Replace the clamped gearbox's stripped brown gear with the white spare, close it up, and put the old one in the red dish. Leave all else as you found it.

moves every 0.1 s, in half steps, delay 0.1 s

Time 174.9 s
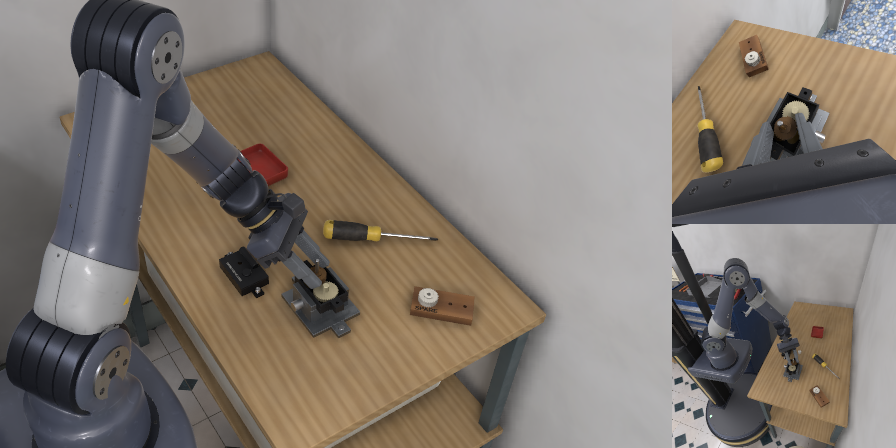C545 R506736456563576482472500404034e452617431

R499500499500500500496
R501500499500500500496
hold
R501500499500500500496
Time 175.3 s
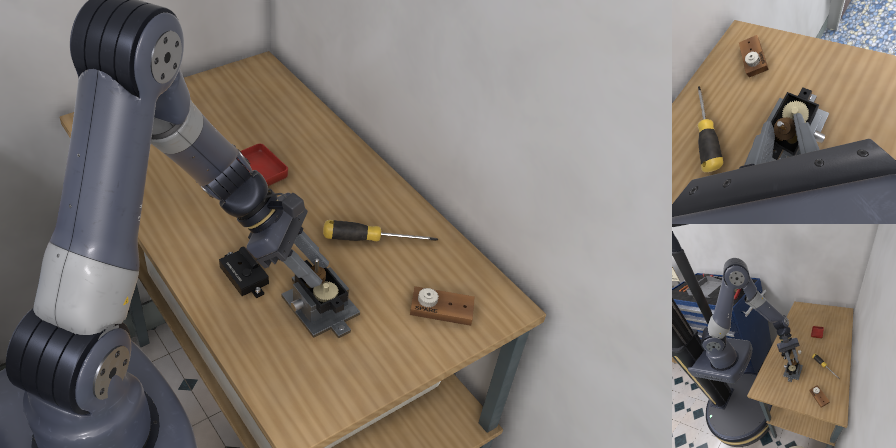C545 R506736456563576482472500404030e452617431

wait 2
R500490500
R500478500
R500460497
R499448499
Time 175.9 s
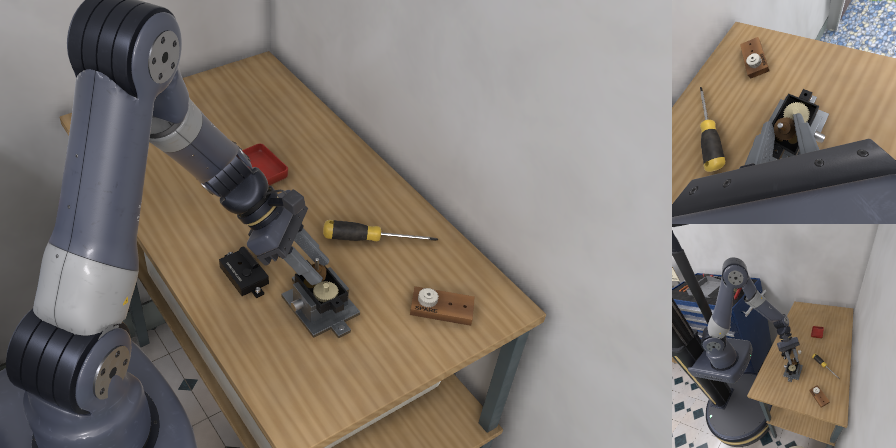C545 R506734456563575482472500404030e451616429

R497444503500496500500
R492446517500488500500
R474460549500476500500
R456474584500466500500
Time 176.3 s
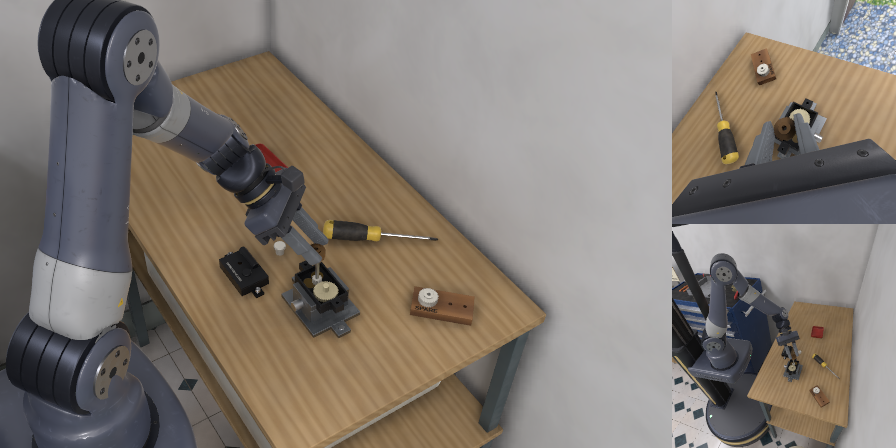C545 R506722458564576485476500403030e447611420

R447490603500462500500
R445500609500462500500
R445508612501462501500
R443514613501462501500
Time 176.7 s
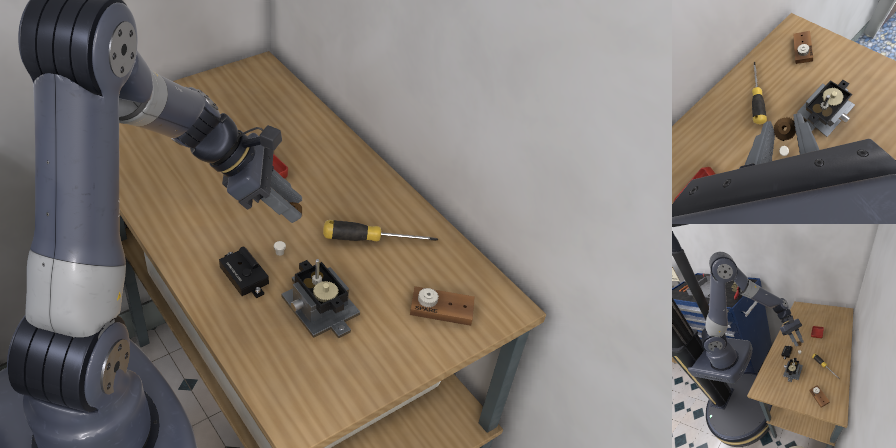C545 R495719479566575501503499400030e442611424

R443518613501464501500
R445520612501464501500
R446524613500462500500
R449526613501462499500
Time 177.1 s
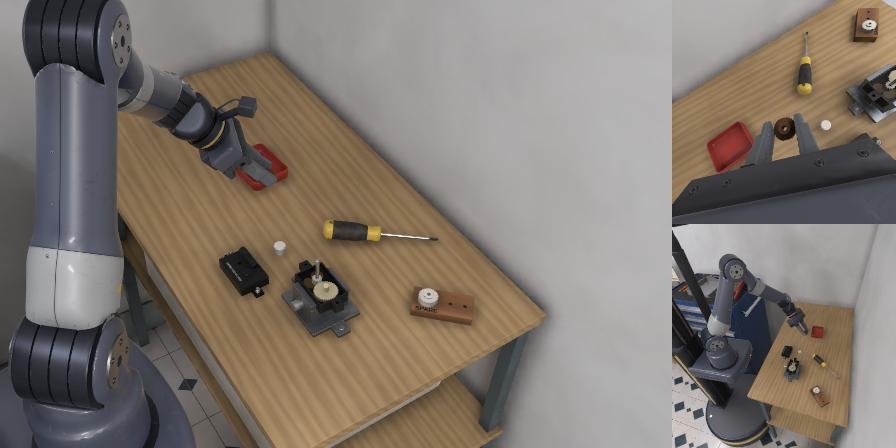C545 R483723504563576519529500404030e438617435

R454532610503462500500
R460538604501462501500
R477538576501470501500
R491532546501480501500
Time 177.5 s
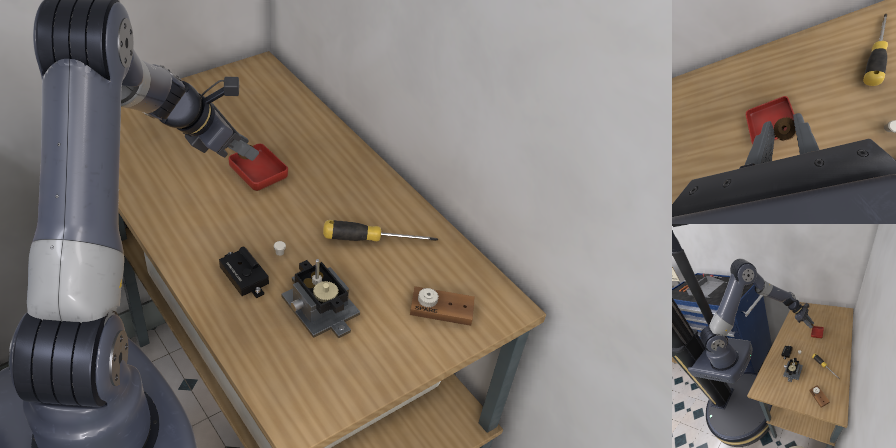C545 R473730528555575536555499416030e435626447

R498520520501490501500
R502506504
hold
R503498497500500500500
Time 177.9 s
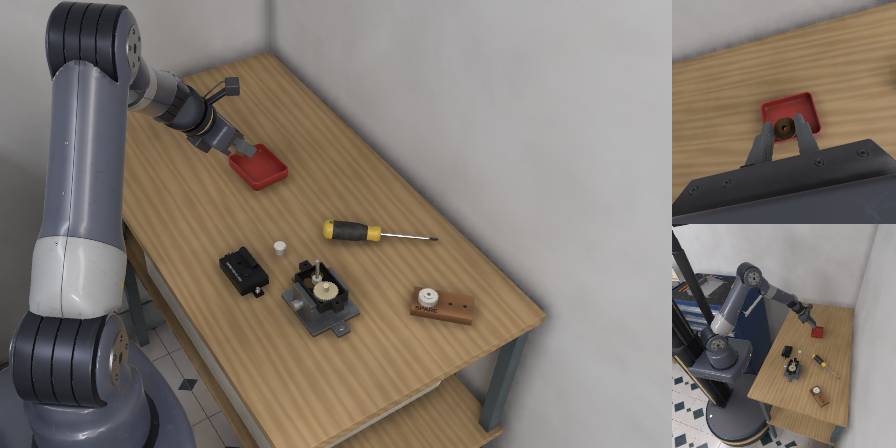C545 R472735534551576541562500422030e436630451

hold
R503500500
R513510506
R526522516
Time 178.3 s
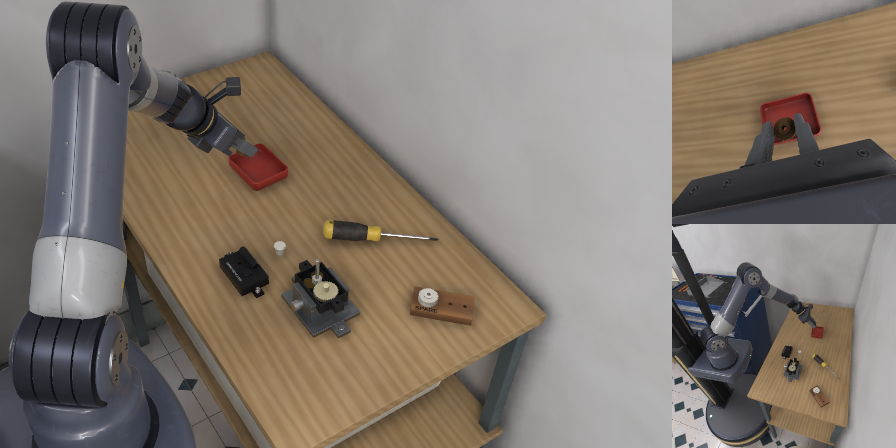C545 R472735535551576541562500422030e436630451

R529532518
R522536514
R512540505
R504540498
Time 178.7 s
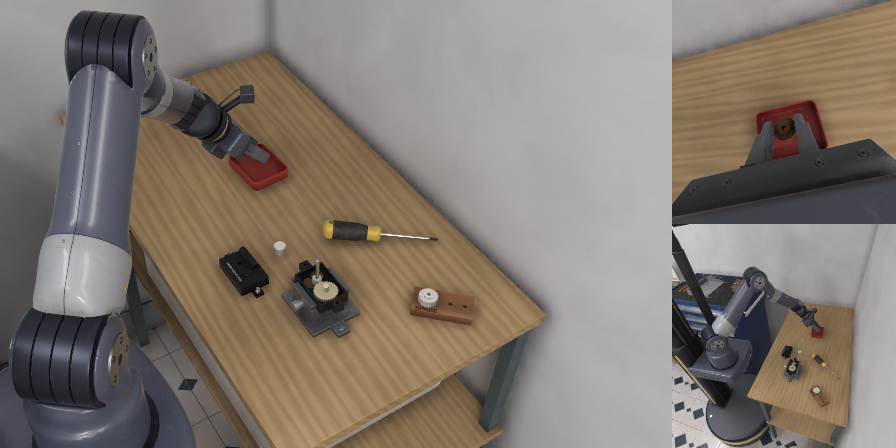C545 R478742538551576541562500422030e439636456

R500530497
R500520497
hold
hold
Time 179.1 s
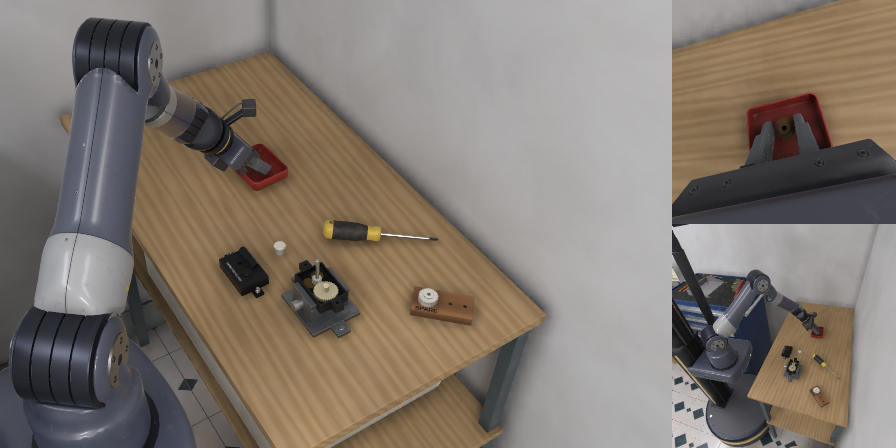C545 R478749538551576541562500422030e440640459

hold
R500498500500500500510
R500498500500500500508
hold
R500498497
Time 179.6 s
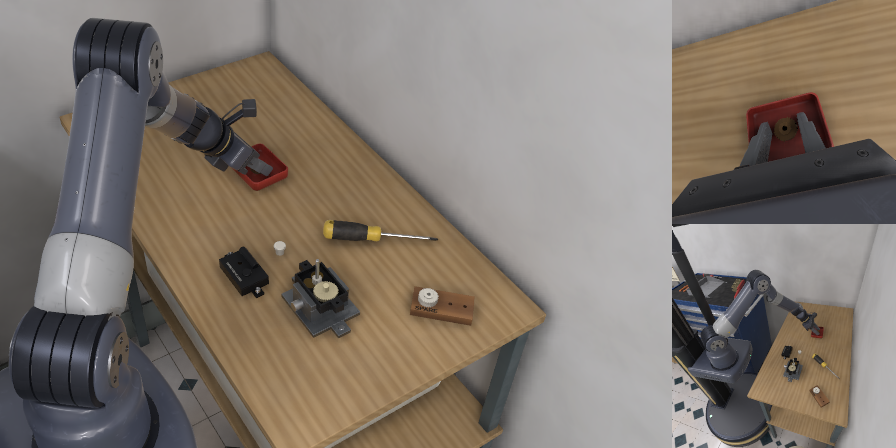C545 R478749538551576541562500422038e440640459

hold
hold
R500480497
R501460496
R509448487500504500500
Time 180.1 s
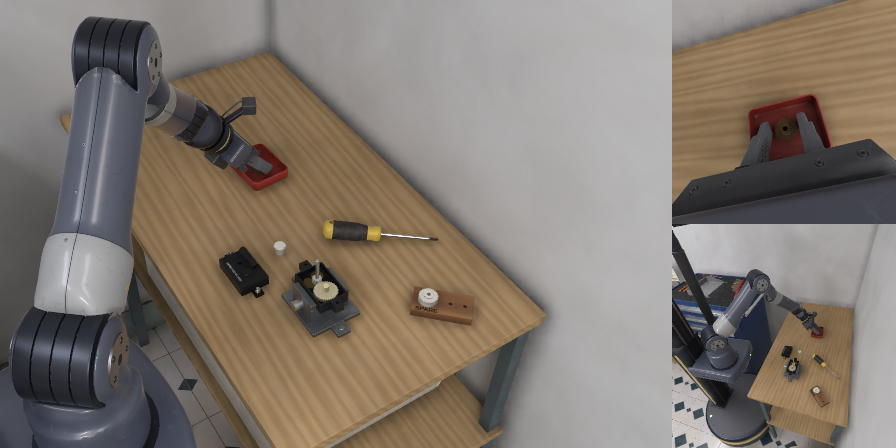C545 R478746538551576541562500422038e440639459

R520450472500510500513
R540454447500516500500
R561460423500520500500
R573468410500520500500
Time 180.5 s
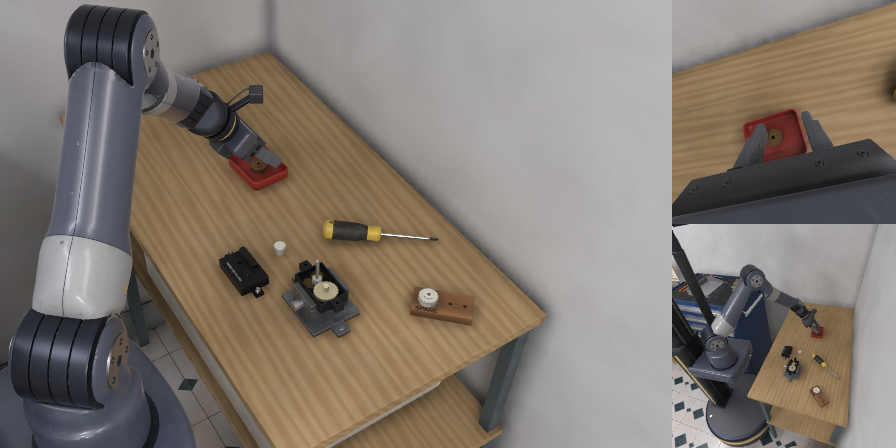C545 R484736530554576536556500417051e441632452

R575474406500520500500
R575480406500520500500
R575482406500520500500
R573486407500520500500
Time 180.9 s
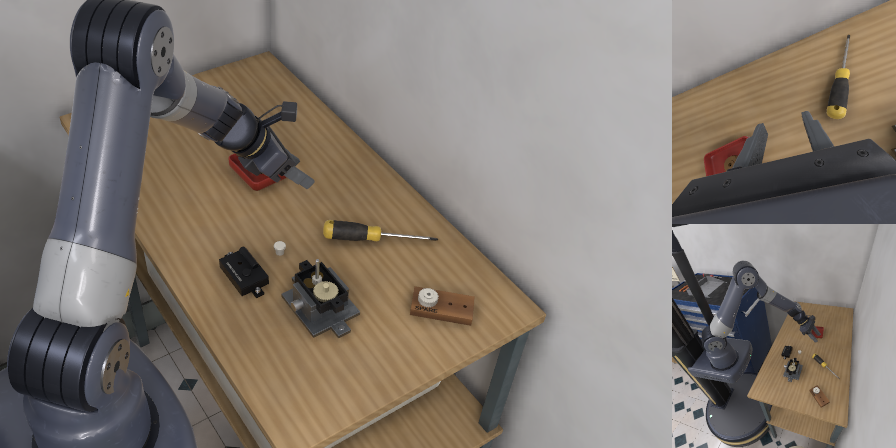C545 R500731510559576528543500410051e447623442

R576486404499520499500
R576490407499520499500
R576492407500520500500
R577492406501520499500
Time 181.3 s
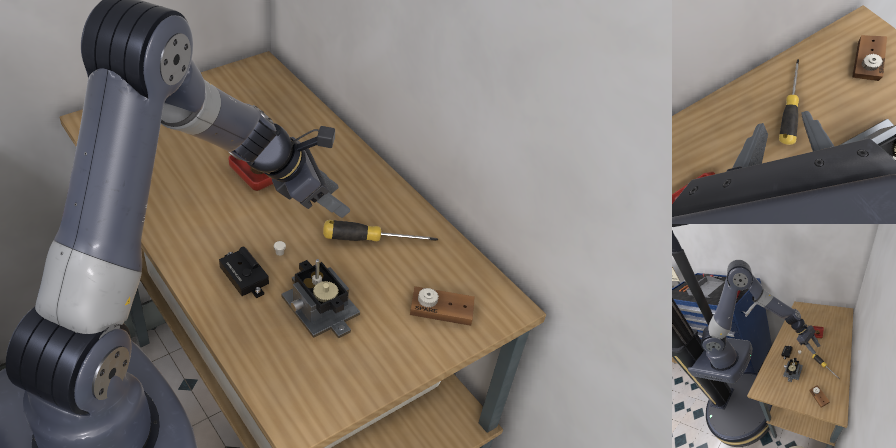C545 R516729490562576519529500404051e454619433

R575494406499520499500
R576498407499520499500
R576502410500520500500
R576508413500522500500
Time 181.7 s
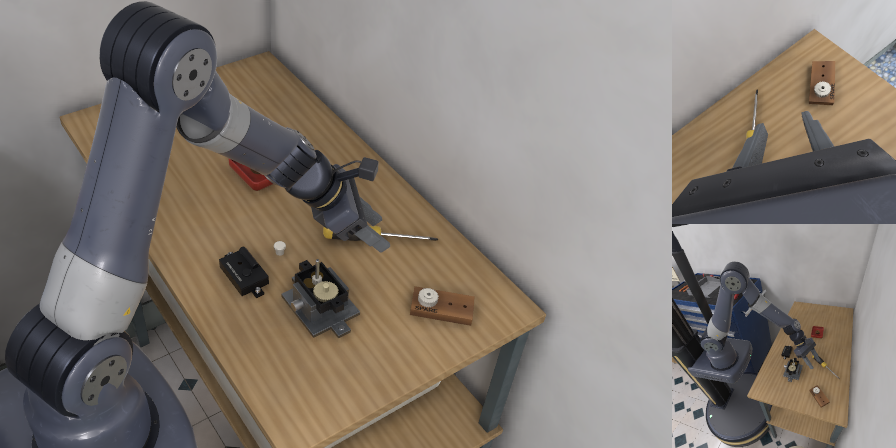C545 R535728467565576508513500401051e463617423

R571514419500520500500
R557518441500516500500
R537520466499512499500
R516514485499508499500
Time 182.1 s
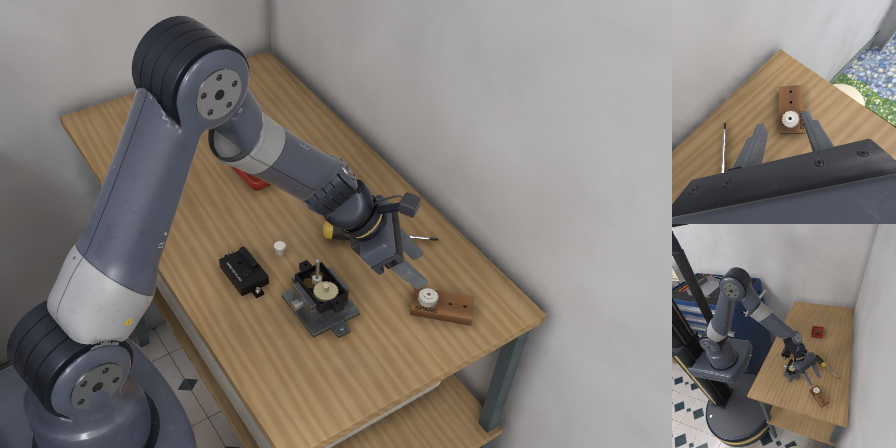C545 R546732455565576501501500400051e469618421

hold
hold
hold
hold
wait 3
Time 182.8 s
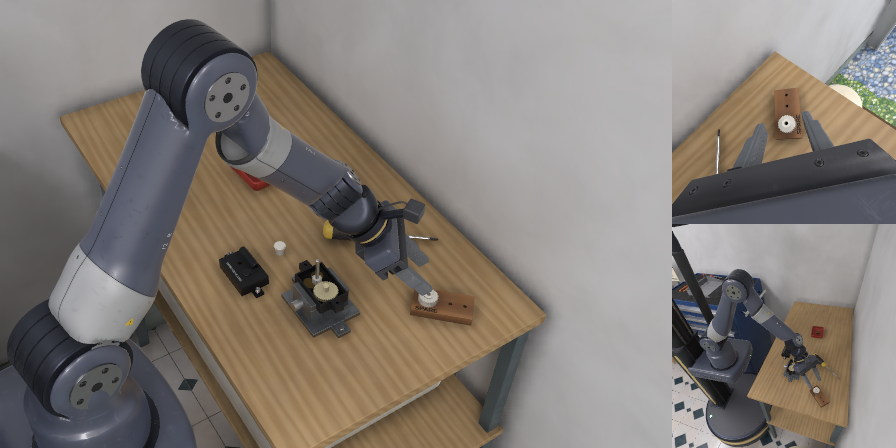C545 R547733454565576499499500400051e472620422

R503518500
R509538502
R514546502
R517546499
R515536498
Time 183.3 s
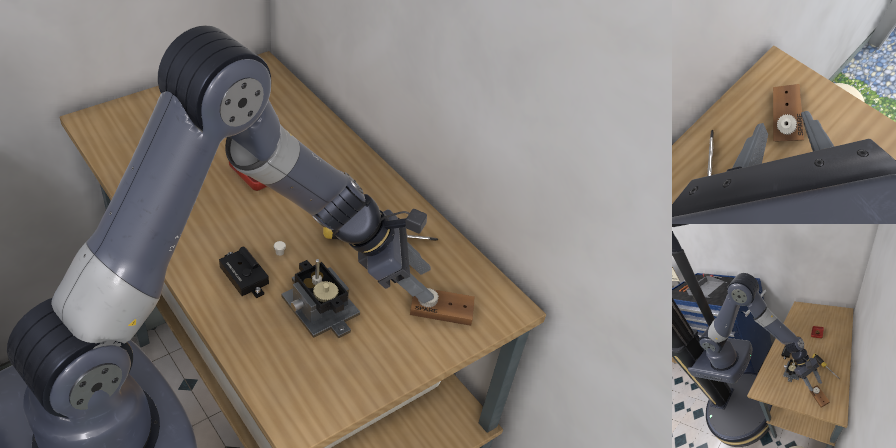C545 R550741454565576499499500400051e477626426

R511526499
R504512498
hold
hold
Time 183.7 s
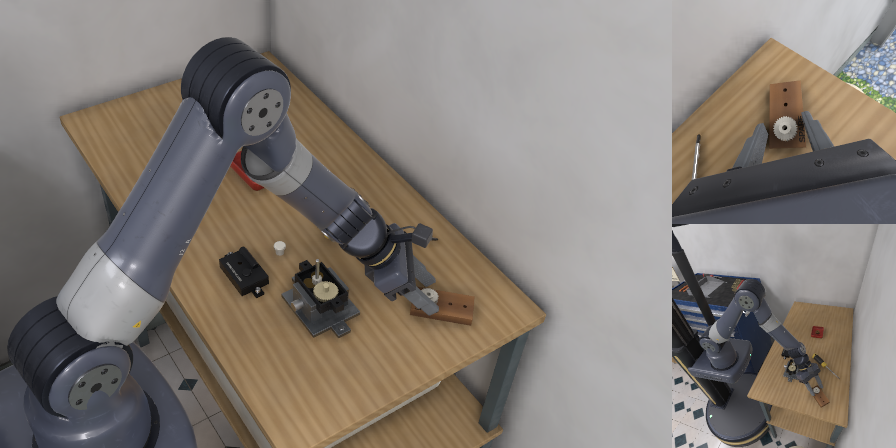C545 R552746454565576499499500400051e480628427

R499498499501500499493
hold
R499498499500500500493
hold
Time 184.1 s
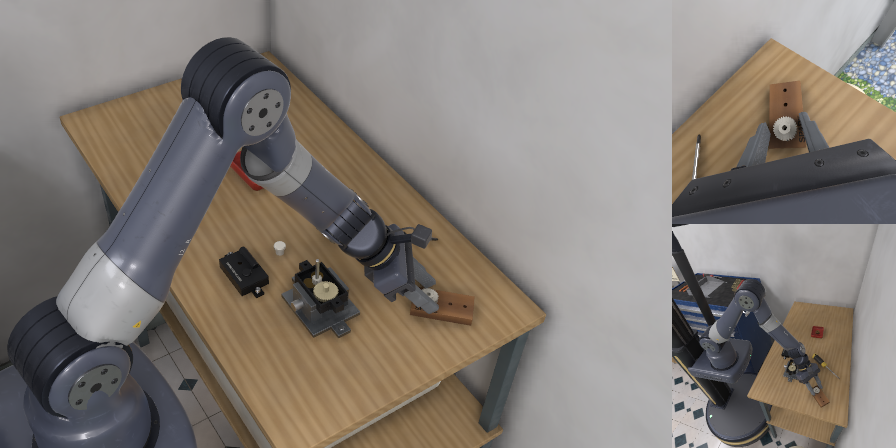C545 R552746454566575499499500400044e480628427

R500498500500500500493
hold
R500500497500500500493
hold
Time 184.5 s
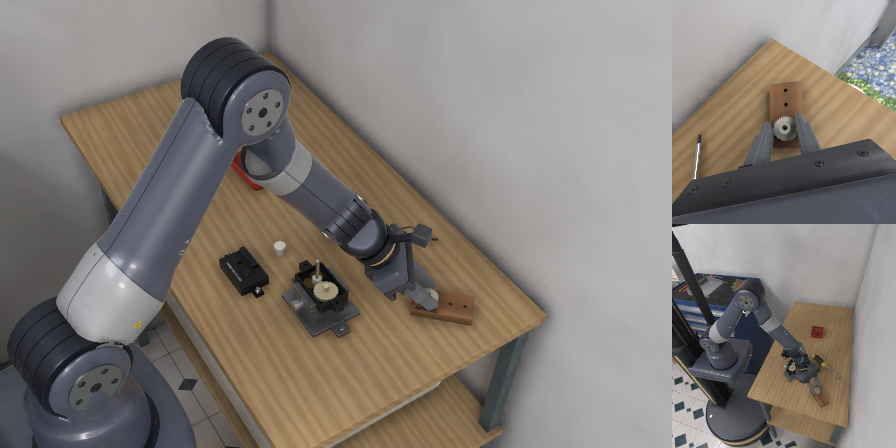C545 R552746454566575499499500400032e480628428

hold
hold
R499486499500500500493
R496470499500500500504
R482448499500504500500
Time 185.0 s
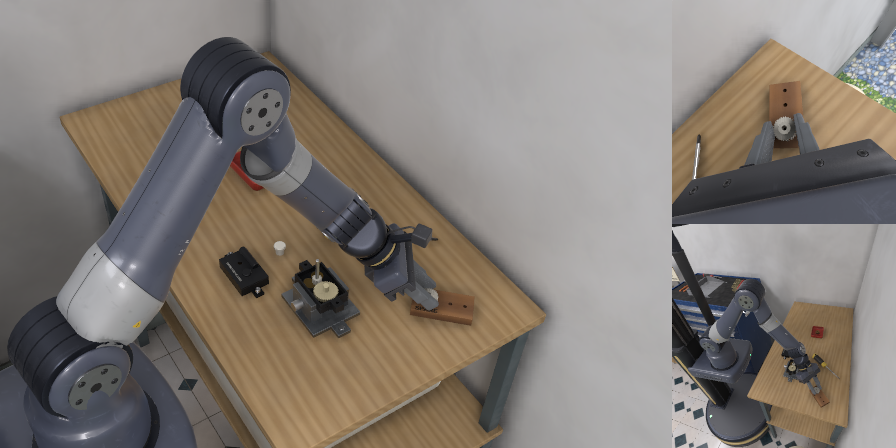C545 R552745454566575499499500400030e479628427

R460432499500508500500
R431424502500512500500
R408428500500516500500
R394434501500516500500
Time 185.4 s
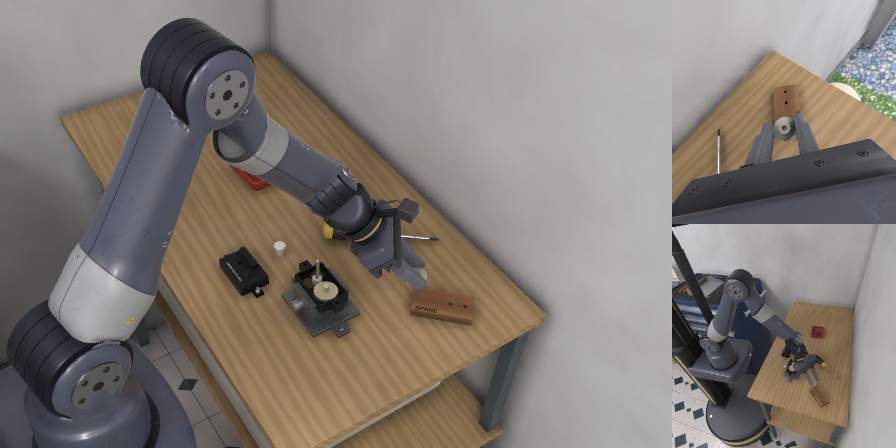C545 R543732454566575496494500400030e469619423

R391444501499516501500
R385456501499518501500
R385470501501520501500
R412500502500516500500
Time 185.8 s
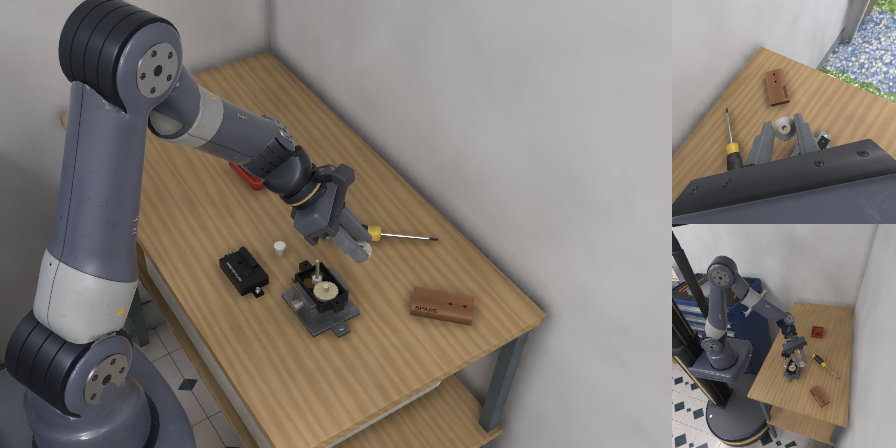C545 R517718456564575487480500402030e448609416

R443526500499512501500
R473534500
R493528499
R500516497
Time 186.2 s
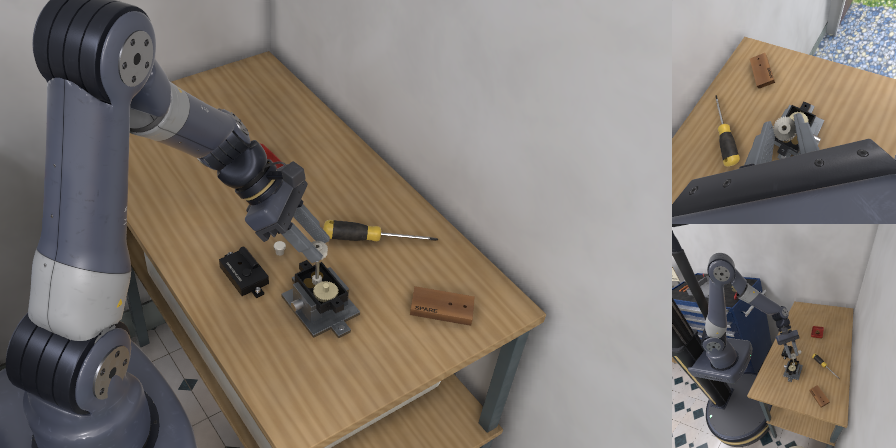C545 R506722456563575482473500404030e447611420

hold
hold
hold
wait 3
R503500500
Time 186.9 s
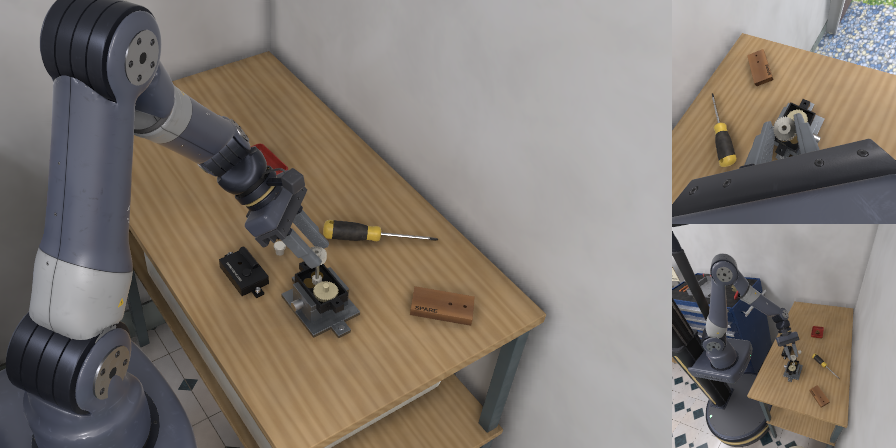C545 R506724456563576482473500404030e448611422

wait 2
R500498497
hold
R500504497
R501508499
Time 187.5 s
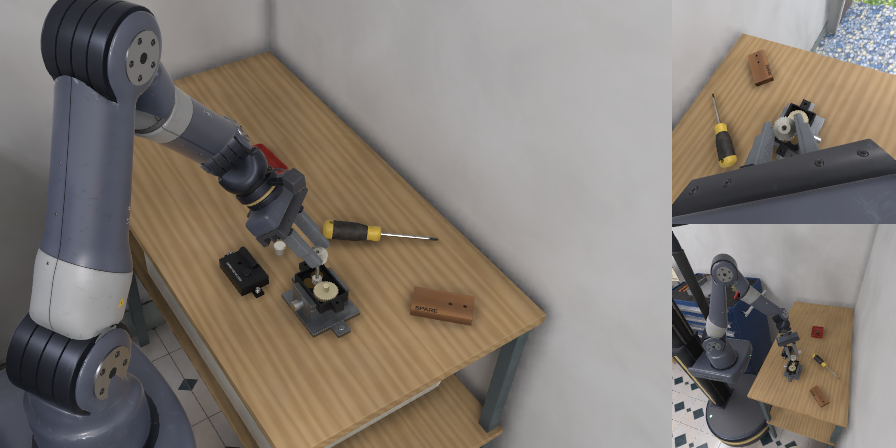C545 R506724456563576482473500404030e448611422

R501510499
R501508499
R500506497
hold
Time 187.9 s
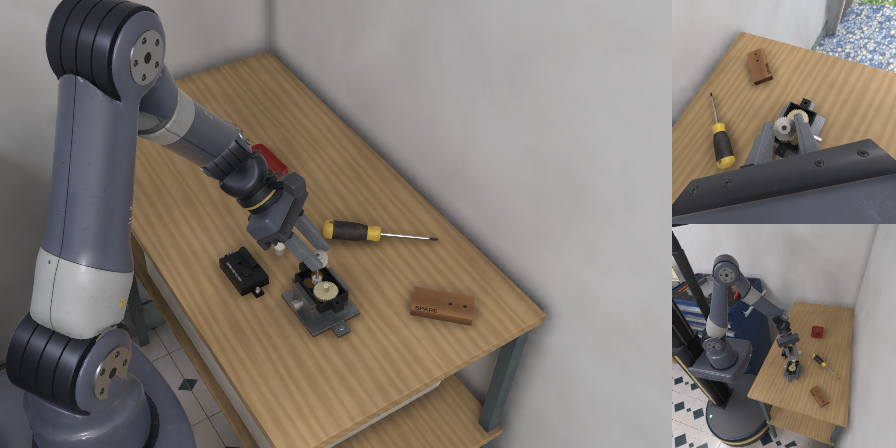C545 R507726456563576482473500404030e449612423

hold
hold
R501512499
R501526499
R501532499
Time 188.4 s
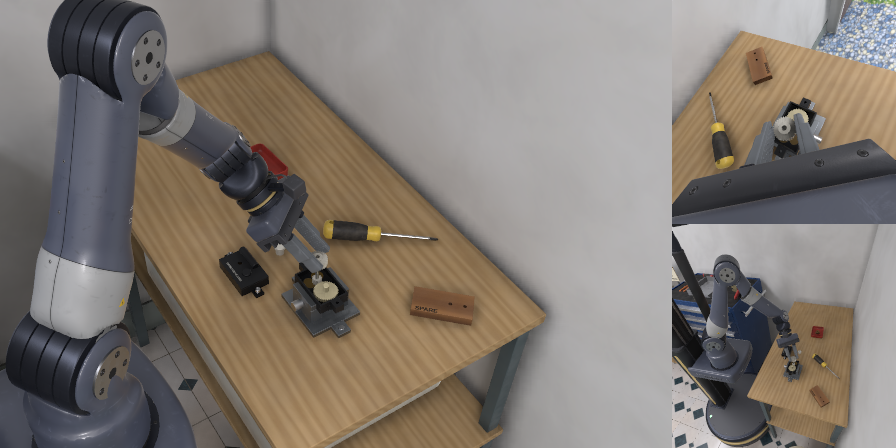C545 R507728456563576482473500404030e449613424

R500532500
R500524500
R499516499
R500508497
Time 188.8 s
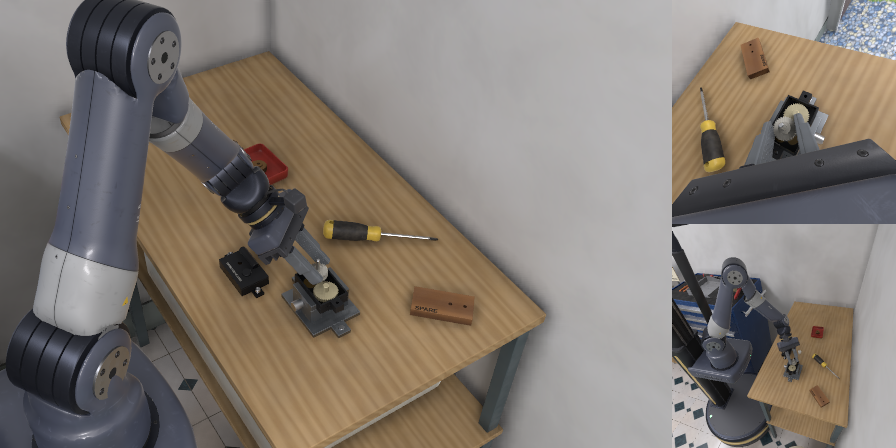C545 R507734456563576482473499404030e452616429

R501508499
hold
hold
R501502499501500499510
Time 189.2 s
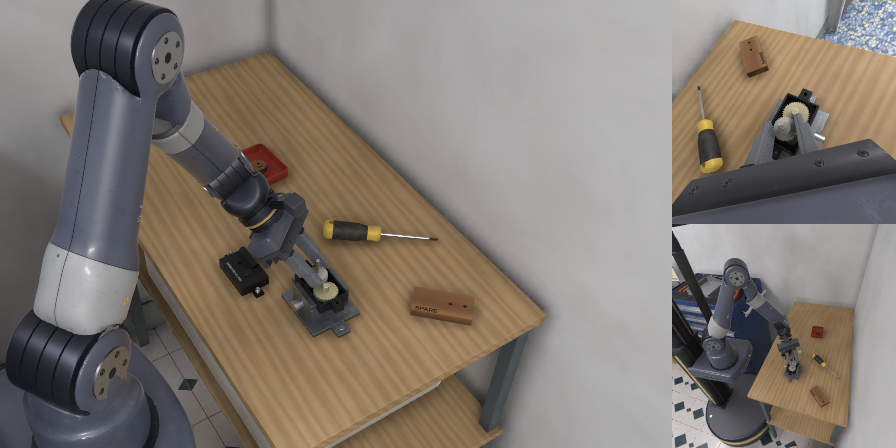C545 R507736456563576482473500404030e452617431

hold
hold
hold
R499498499
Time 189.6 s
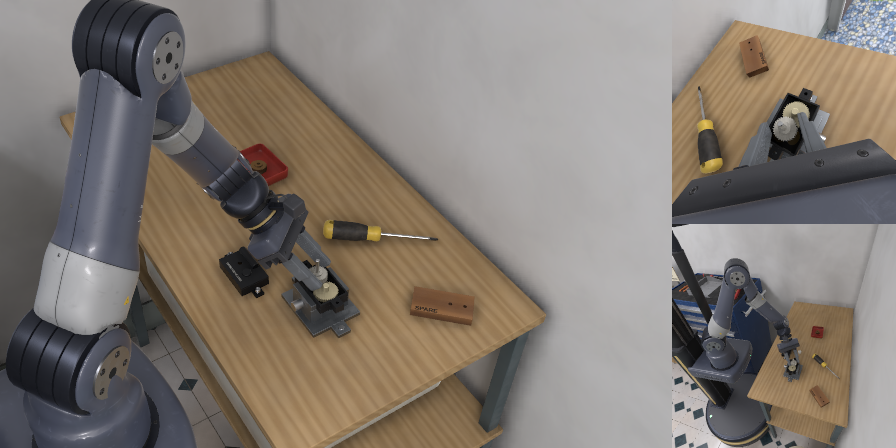C545 R507736456563575482473500404040e452617431

hold
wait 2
R493482499
R485462502
R472450504499492501500
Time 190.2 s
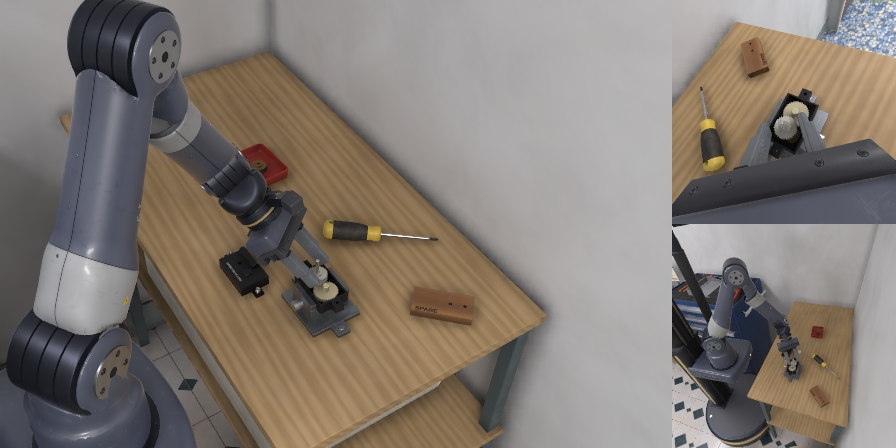C545 R506733456563575482473500404040e451616430

R459450506499482501540
R430466509500462500540
R400484515501444501540
R387508514500434500536
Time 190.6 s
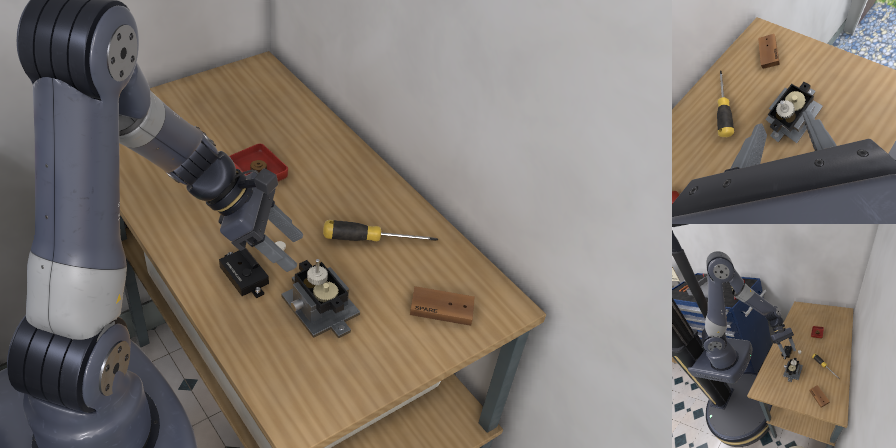C545 R493725459566575495493500400059e443610420

R388530517500430500500
R402548519500432500500
R422558518501440501500
R453552514500460503500
